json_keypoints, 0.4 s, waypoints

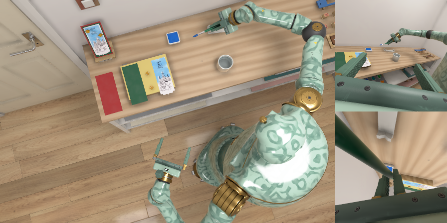R 593 -368 122, 51 41 -76, -85 38 -36, 11. L 356 216 273, 36 -93 -7, -93 -37 5, 110. Base. Camera 338 272 1471, 11 -12 -99, -76 -65 -1
{"right": {"points": [531.9, -416.9, 213.2, 605.7, -373.9, 127.5, 579.5, -362.2, 116.3]}, "left": {"points": [312.1, 327.2, 281.5, 295.6, 191.8, 276.4, 416.2, 239.7, 269.7]}, "base": [0.0, 0.0, 0.000]}

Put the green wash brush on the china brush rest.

{"right": {"points": [502.2, -523.8, 161.6, 574.8, -462.0, 88.0, 559.6, -448.3, 87.3]}, "left": {"points": [312.2, 327.2, 281.4, 295.7, 191.8, 276.3, 416.3, 239.7, 269.6]}}
